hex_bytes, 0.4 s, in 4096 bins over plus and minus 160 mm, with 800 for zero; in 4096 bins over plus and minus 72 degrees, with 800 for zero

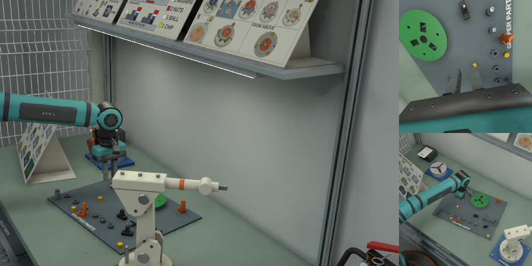R -286 687 1473, 0 100 1, -76 1 -65, 21. Base. Camera 797, 1 33 94, 100 -4 0

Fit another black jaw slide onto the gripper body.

C748FE8E37F37FC73ECEC800800800
